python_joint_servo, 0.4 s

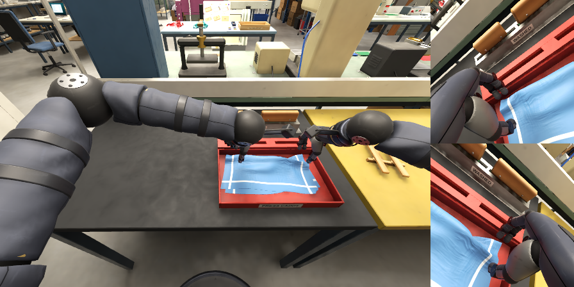R joints 88 75 -89 122 -120 65 -126, 504 -308 80, 0 0 -100, 100 1 0, 44, tips 15 17 125, 24 76 126, 6 77 125, -10 40 66, -21 39 60. L joints 101 5 -102 101 61 -82 100, 503 -82 82, 0 0 -100, -100 0 0, 44, tips 15 -18 124, 24 -76 125, 6 -76 125, -10 -40 66, -21 -39 59. Torso joints 582. Base. Head 0 45. Camera 131 0 497, 71 0 -71, 0 -100 0
right.servo_j([1.539, 1.304, -1.560, 2.134, -2.096, 1.142, -2.203])
right.gripper.move(0.044)
right.move_thumb(0.015, 0.017, 0.125)
right.move_index(0.024, 0.076, 0.126)
right.move_middle(0.006, 0.077, 0.125)
right.move_ring(-0.010, 0.040, 0.066)
right.move_little(-0.021, 0.039, 0.060)
left.servo_j([1.762, 0.095, -1.779, 1.758, 1.071, -1.431, 1.752])
left.gripper.move(0.044)
left.move_thumb(0.015, -0.018, 0.124)
left.move_index(0.024, -0.076, 0.125)
left.move_middle(0.006, -0.076, 0.125)
left.move_ring(-0.010, -0.040, 0.066)
left.move_little(-0.021, -0.039, 0.059)
torso.move(0.582)
base.move(0.000, 0.000, 0.000)
head.move(0.001, 0.784)

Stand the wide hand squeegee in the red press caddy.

right.servo_j([1.553, 1.307, -1.549, 2.134, -2.075, 1.157, -2.215])
right.gripper.move(0.048)
right.move_thumb(0.015, 0.015, 0.125)
right.move_index(0.024, 0.078, 0.126)
right.move_middle(0.006, 0.079, 0.125)
right.move_ring(-0.010, 0.041, 0.065)
right.move_little(-0.021, 0.040, 0.060)
left.servo_j([1.777, 0.095, -1.772, 1.759, 1.089, -1.435, 1.748])
left.gripper.move(0.047)
left.move_thumb(0.015, -0.016, 0.124)
left.move_index(0.024, -0.078, 0.125)
left.move_middle(0.006, -0.078, 0.125)
head.move(0.002, 0.786)
